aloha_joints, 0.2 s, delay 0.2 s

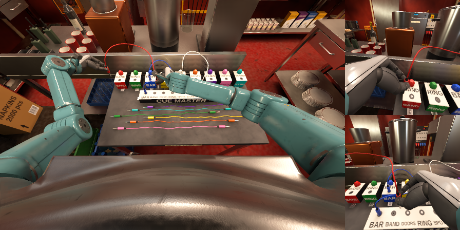R joints 57 13 -79 87 10 -57 119, 543 76 156, 22 64 -73, 95 -33 0, 2, tips 16 34 124, 16 58 125, 7 45 63. L joints 37 16 22 67 37 -66 10, 624 372 169, 29 -62 -73, -90 -43 0, 2, tips 15 -36 124, 16 -60 125, 7 -45 63. Torso joints 454. Base. Head 0 62. Camera 93 0 612, 47 0 -88, 0 -100 0
[0.652, 0.271, 0.388, 1.177, 0.650, -1.147, 0.177, 0.02, 0.015, -0.036, 0.124, 0.016, -0.060, 0.125, 0.007, -0.045, 0.063, 0.998, 0.224, -1.383, 1.515, 0.177, -0.991, 2.078, 0.02, 0.016, 0.034, 0.124, 0.016, 0.058, 0.125, 0.007, 0.045, 0.063, 0.454, 0.000, 0.000, 0.000, -0.001, 1.084]

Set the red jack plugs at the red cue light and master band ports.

[0.636, 0.247, 0.402, 1.089, 0.686, -1.055, 0.112, 0.00, 0.015, -0.039, 0.122, 0.016, -0.056, 0.124, 0.007, -0.045, 0.065, 0.917, 0.195, -1.399, 1.425, 0.048, -0.886, 2.153, 0.00, 0.016, 0.039, 0.123, 0.016, 0.054, 0.124, 0.007, 0.045, 0.065, 0.454, 0.000, 0.000, 0.000, -0.001, 1.081]
